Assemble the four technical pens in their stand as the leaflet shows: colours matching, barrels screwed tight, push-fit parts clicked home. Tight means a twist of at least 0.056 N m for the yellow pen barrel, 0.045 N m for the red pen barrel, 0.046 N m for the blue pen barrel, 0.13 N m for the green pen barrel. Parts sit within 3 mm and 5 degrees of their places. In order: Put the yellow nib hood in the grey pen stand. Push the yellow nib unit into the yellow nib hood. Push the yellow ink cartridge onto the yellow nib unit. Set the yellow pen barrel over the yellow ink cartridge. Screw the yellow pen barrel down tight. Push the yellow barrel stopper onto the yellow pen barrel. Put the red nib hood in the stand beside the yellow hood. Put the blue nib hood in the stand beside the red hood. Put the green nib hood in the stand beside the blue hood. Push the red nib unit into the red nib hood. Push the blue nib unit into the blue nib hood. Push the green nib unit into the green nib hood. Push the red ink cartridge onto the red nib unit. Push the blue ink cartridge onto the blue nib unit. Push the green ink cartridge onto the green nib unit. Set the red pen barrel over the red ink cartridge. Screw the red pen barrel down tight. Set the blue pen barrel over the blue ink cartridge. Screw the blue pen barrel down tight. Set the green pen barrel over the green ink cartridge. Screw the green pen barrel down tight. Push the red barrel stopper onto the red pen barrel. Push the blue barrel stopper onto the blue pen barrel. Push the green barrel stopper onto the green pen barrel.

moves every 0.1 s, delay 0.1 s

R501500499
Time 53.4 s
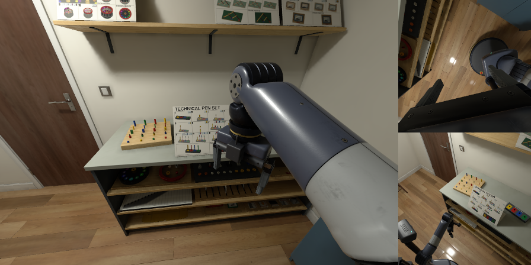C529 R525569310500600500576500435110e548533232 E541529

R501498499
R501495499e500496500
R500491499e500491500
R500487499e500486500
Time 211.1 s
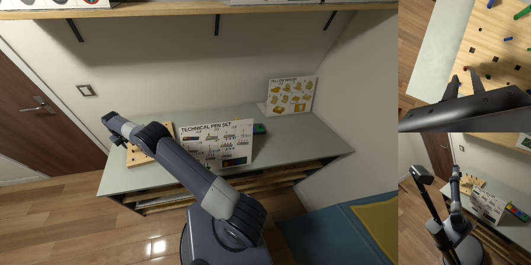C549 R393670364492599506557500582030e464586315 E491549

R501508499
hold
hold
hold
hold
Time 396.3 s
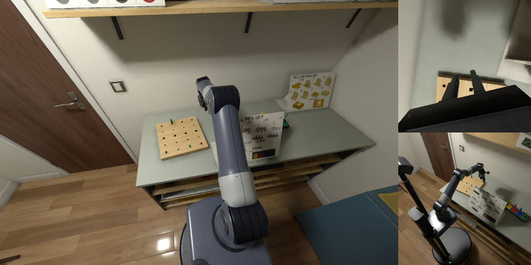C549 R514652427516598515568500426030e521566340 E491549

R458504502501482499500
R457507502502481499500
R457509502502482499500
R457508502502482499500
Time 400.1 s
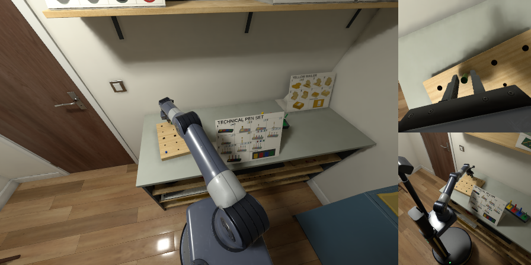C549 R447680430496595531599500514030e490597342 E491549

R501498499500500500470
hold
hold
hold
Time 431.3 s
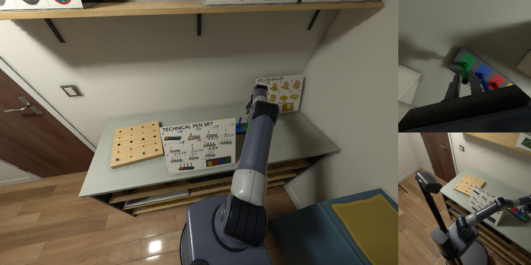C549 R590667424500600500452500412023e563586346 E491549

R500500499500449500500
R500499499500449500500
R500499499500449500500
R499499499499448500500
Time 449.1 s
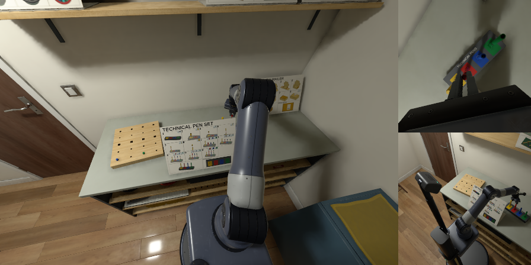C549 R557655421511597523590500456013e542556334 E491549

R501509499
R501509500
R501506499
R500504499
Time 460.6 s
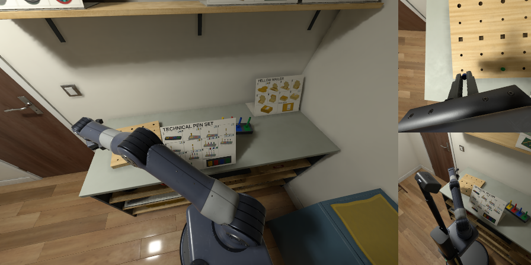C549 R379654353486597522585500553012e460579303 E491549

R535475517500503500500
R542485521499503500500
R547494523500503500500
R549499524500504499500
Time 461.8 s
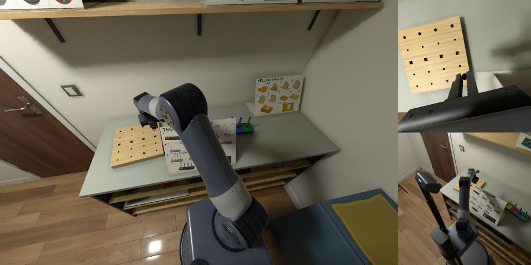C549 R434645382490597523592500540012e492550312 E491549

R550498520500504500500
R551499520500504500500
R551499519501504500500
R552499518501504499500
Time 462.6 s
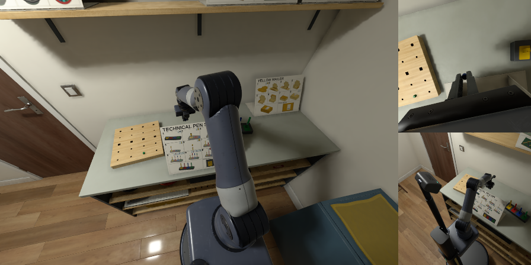C549 R478645400492597525596500529012e512545318 E491549

R553499514500503499500
R554499513500504499500
R553499512500504500500
R553500511500504500500
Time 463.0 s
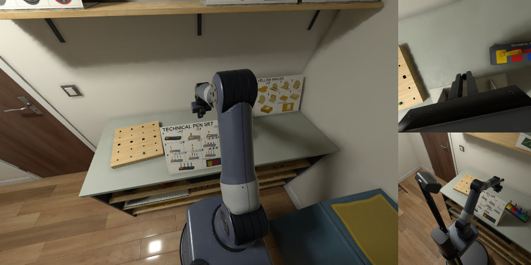C549 R504645407494597525597500523012e522545321 E491549

R553500511500504500500
R554499510500504499500
R554499509500503499500
R554499510501503500500
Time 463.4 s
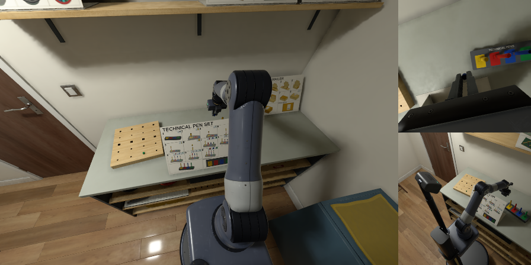C549 R525645412495597525598500518012e532546324 E491549

R554499510501504500500
R553499510500504499500
R553500510500504499500
R550503509500504500500
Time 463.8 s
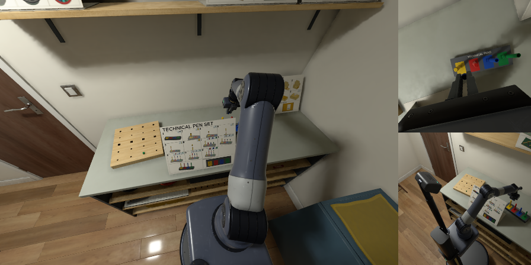C549 R548645417497597525599500513012e542549327 E491549

R548506509500503500500
R541514507500502500500
R532520505501502500500
R518519503501502499500
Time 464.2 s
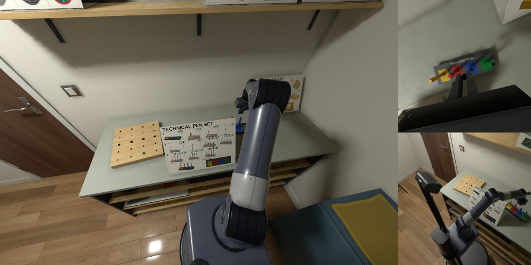C549 R570650422497597525600501508012e551556332 E491549

R507515501
R501507499
R500502499
hold
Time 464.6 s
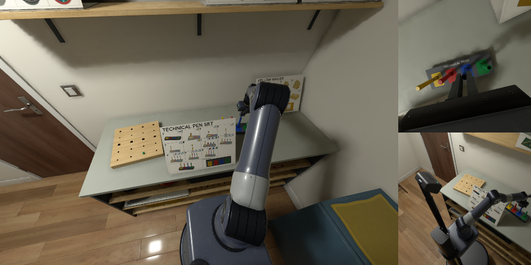C549 R574655423499597526600500506012e554560334 E491549

hold
hold
hold
R499499498
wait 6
R500503499
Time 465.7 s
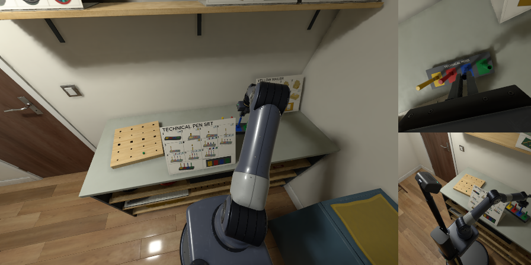C549 R574655423499597526600500506012e554560334 E491549

R500507499
R499507499
R500505499
R500504499
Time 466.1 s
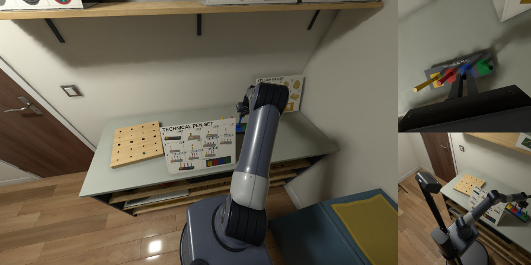C549 R573658423499597526600500506012e554561335 E491549

R500505499
R500506500
R500506500
R500508499
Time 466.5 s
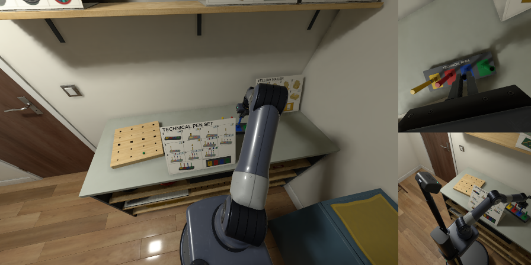C549 R574660423499596526600499506012e554562336 E491549

R499511499
hold
R500509498
R500505497
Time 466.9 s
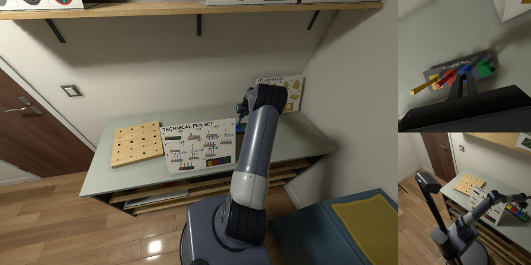C549 R574660424499596527600499506012e555562337 E491549

R500500497
R500496498
R500494499
R500494499
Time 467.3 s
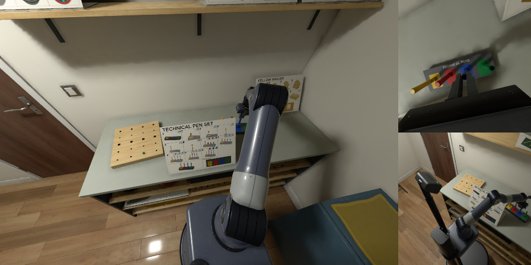C549 R574659423499597526600500506012e554562336 E491549

hold
R500498499
hold
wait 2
R500501499
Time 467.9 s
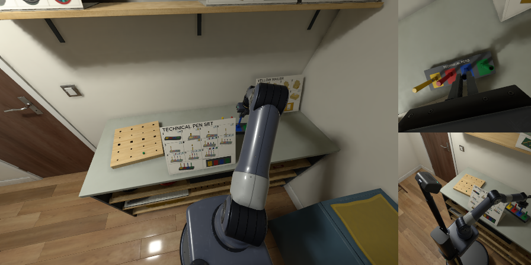C549 R574658423499597526600500506012e554561335 E491549

R500504499
R500504499
R500502499500500500518
hold
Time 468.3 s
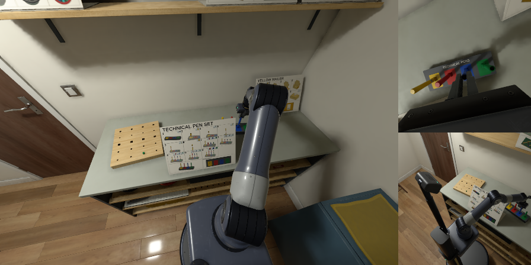C549 R574660423499597526600500506013e554562336 E491549

hold
hold
hold
hold
R500488499
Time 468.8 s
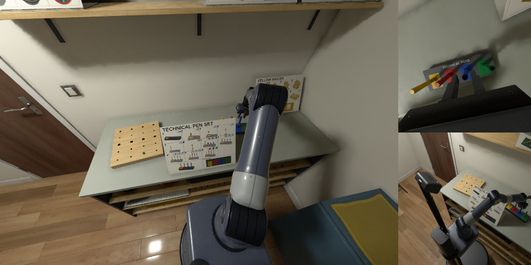C549 R574660423499597526600500506030e554562336 E491549

R499476498
R493469497
R485468495
R474473491499499500500
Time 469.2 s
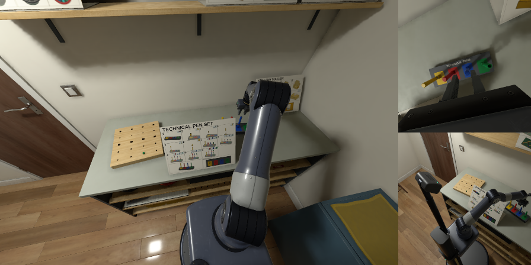C549 R571650422499597526600500506030e553558333 E491549

R464480488498499500500
R455489485497499500500
R451495484497499500500
R450498484498498500500
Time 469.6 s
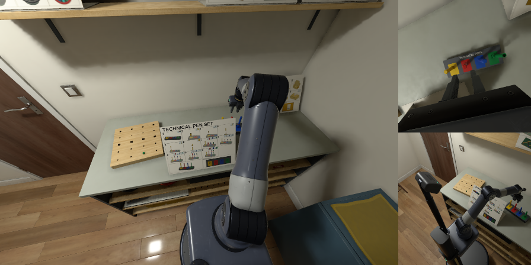C549 R555643417499597523600500508030e545550328 E491549

R448499484498498500500
R448500484498499500500
R450500484498499501500
R450499484498498501500
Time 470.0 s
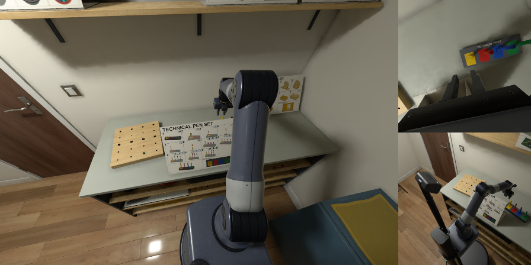C549 R532643410499598520600499510030e535546324 E491549

R449499483497499500500
R449499484497499500500
R449500484498498500500
R450500484498499500500
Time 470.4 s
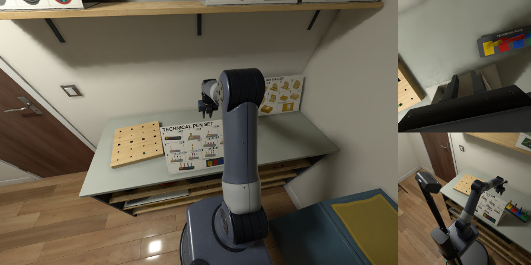C549 R512643404499599516599500512030e525544321 E491549

R449499484498499500500
R449499484498499501500
R450500484498499501500
R450500484497498500500
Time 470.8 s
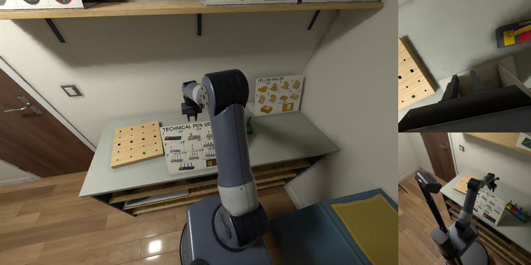C549 R487643396499599513599500513030e516544318 E491549

R450499484
R449500484498499500500
R450499484498499500500
R450499483497498500500
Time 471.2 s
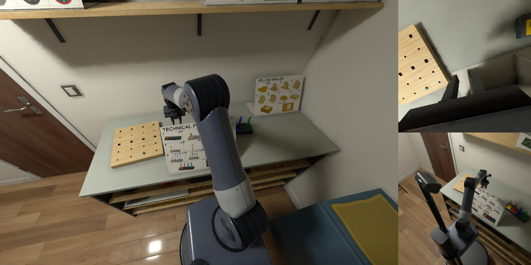C549 R464643389499600510599499515030e505547317 E491549

R450499482
R451500483498499501500
R451499482497499501500
R452499481497498500500
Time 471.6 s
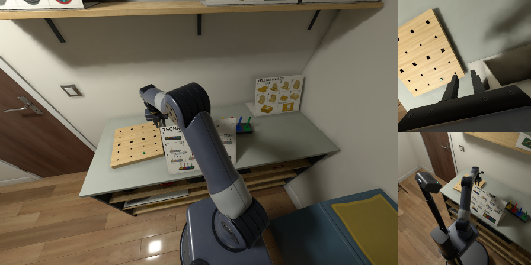C549 R442643381499600506598500517030e494552317 E491549

R452499478
R454500475498499500500
R459502473497499500500
R469515475
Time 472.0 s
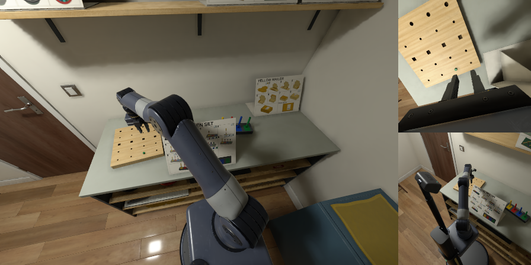C549 R421643371500600502598499520030e483560315 E491549

R479529478499499500500
R488537485
R494539491
R498538495
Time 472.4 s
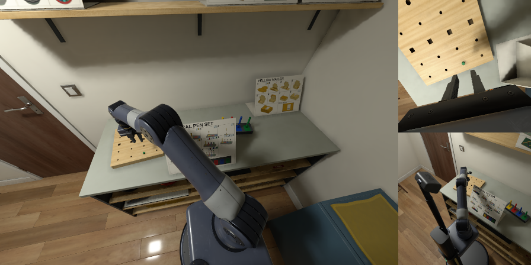C549 R412656363501600500598499520030e475567313 E491549

R499536497
R500534498499500501500
R500532499
R501525500
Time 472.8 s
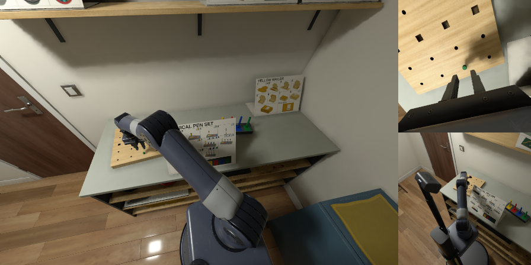C549 R411673362500600500598500520030e471574315 E491549

R501516499
R501507499
R501501499
hold
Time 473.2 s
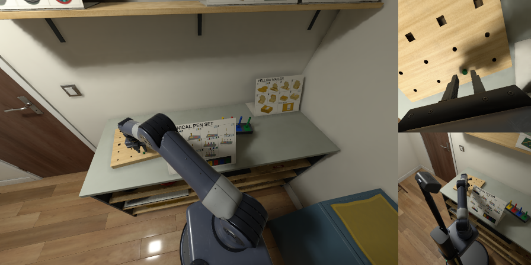C549 R411679362500600499598500520030e470578317 E491549

hold
hold
hold
hold
R502499500
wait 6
R501506499
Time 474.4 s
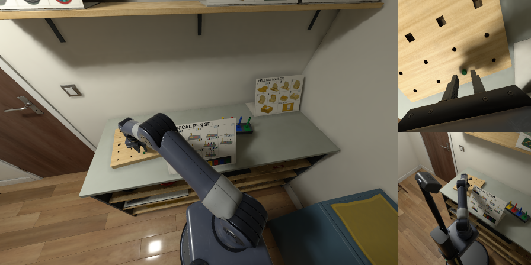C549 R412679362500600500598500520030e470578317 E491549

R501513499
R501513499
R501509500
R501504500
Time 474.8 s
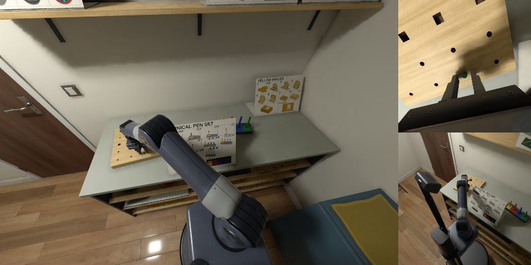C549 R412683362500600499598500520030e469580317 E491549

R501501499
R501499499501499500470
hold
R501499499500500500500
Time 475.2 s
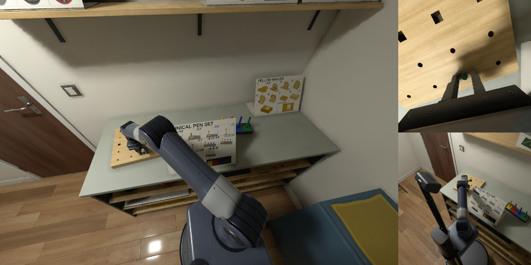C549 R412685362500600500598500521027e469581317 E491549

hold
hold
hold
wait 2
R501489500
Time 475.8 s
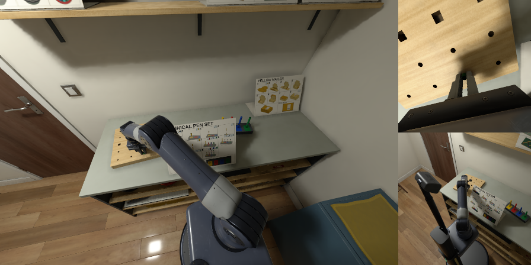C549 R412685362500600500598500521013e469581317 E491549

R501478500
R501472500
R502471499
R502469500
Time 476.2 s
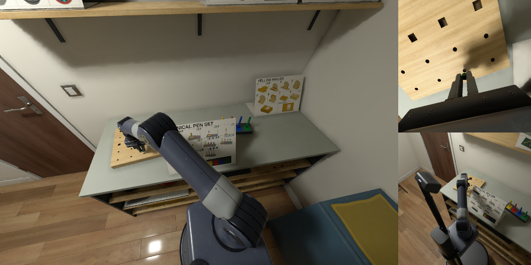C549 R412678362500600500598500521012e470577316 E491549

R503467501
R503466501
R504463503
R507461505
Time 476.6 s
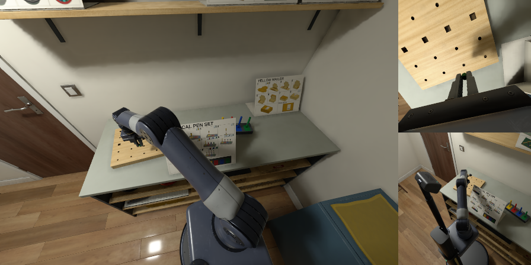C549 R412661363500600500598500521012e473570314 E491549

R511462508500501500500
R521469517
R532479525500501500500
R542489525
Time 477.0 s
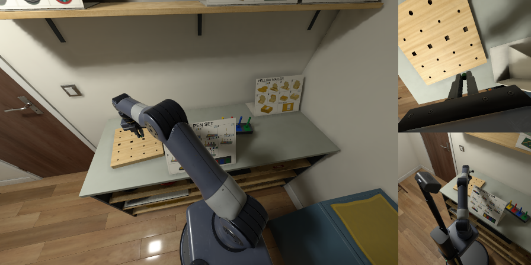C549 R419647369500600500598500520012e479563314 E491549

R547496522500501500500
R551499520
R552499518500502499500
R553499517
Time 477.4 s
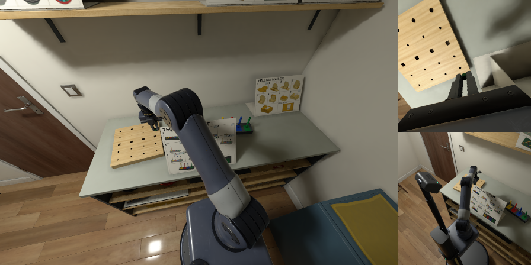C549 R440645379500600500598500519013e489557318 E491549

R553499516500501500500
R554499515500501500500
R554499514
R553499514500501500500
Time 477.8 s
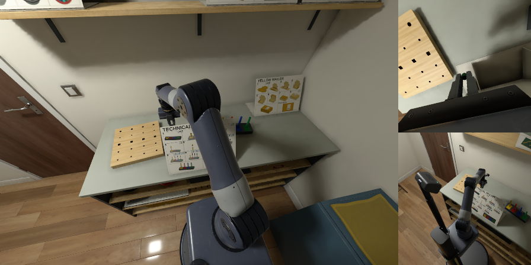C549 R460645386500600500599500517012e501551320 E491549

R554499513500502499500
R554499513
R553499514
R553499514500501500500
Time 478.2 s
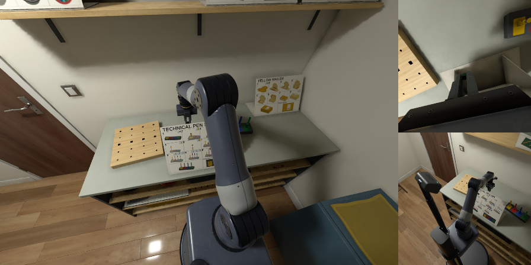C549 R486645393500600500599500515012e512548322 E491549

R553499513
R553499513501501500500
R553499513501502499500
R554499514500502499500
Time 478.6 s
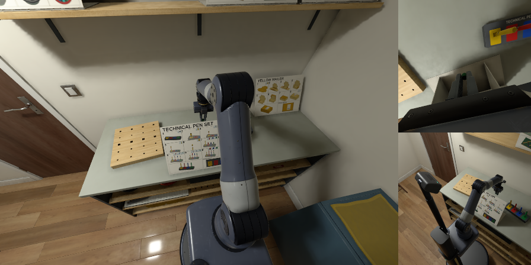C549 R509645400500600500599500513012e522548325 E491549

R553499514
R553500513500501500500
R554499513
R554499514500501500500
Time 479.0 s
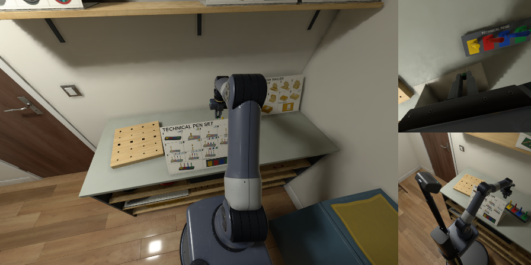C549 R532645407500600500599500511012e532551329 E491549

R553499514500502499500
R553500513
R553499513
R553499513501501500500
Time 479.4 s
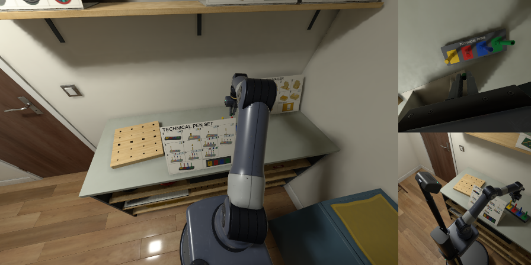C549 R553645413500600499600500510012e543557334 E491549

R552500513
R550502513500501500500
R548506512500502499500
R541514510
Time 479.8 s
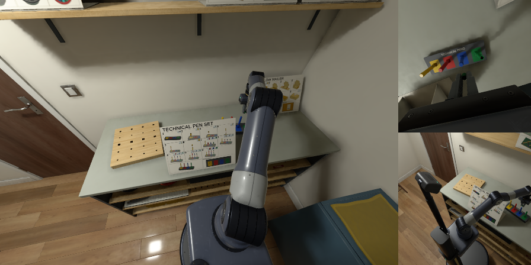C549 R578646420500600500600500508012e555567339 E491549

R532519508
R519519505
R507515501
R501508499
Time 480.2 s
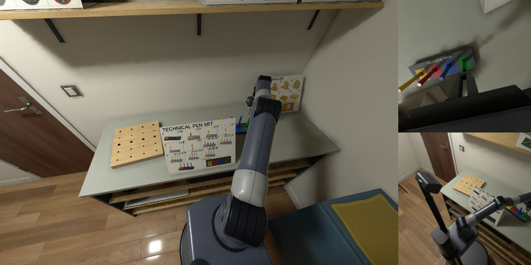C549 R590654423500600500600500507012e562580344 E491549

hold
hold
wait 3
R498499499
hold
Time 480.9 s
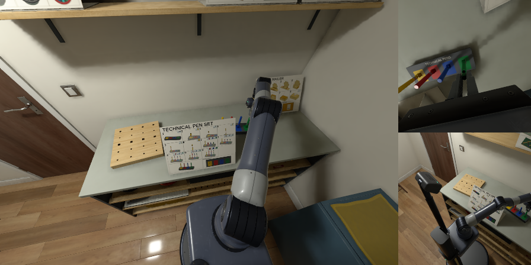C549 R590656423501600500600499507012e562581344 E491549

hold
hold
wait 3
R500504499
R500508499
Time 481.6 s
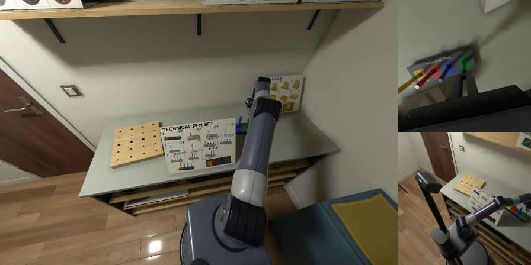C549 R590656423501600500600499507012e562581344 E491549

R500508499
R500505499
R500505499
R500505499
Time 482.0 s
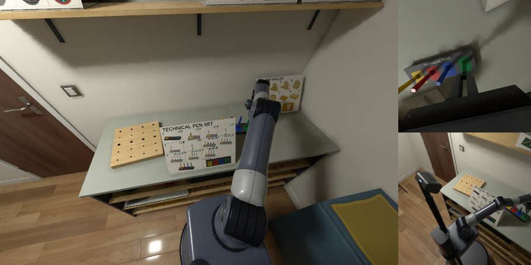C549 R590659423501600500600499507012e562582345 E491549

R500506499
R500506499
R499508499
R499510498
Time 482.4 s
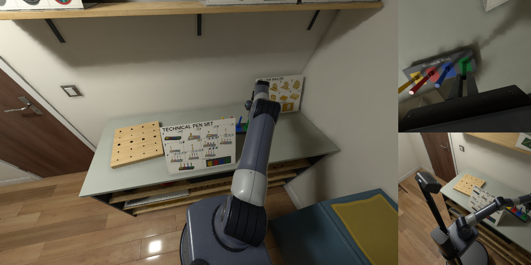C549 R590661424501600501600499507012e563583345 E491549

R500511498499500501500
R500509498
R499504498
R499498498
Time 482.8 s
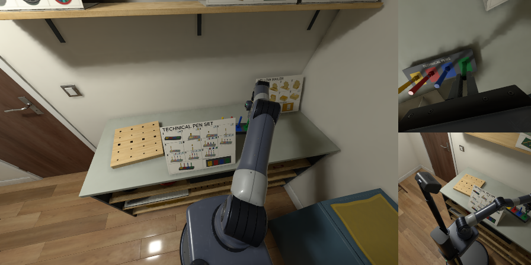C549 R590661424500600500600500507012e563583346 E491549

R500495499
R500493499
R500494499
R500496499
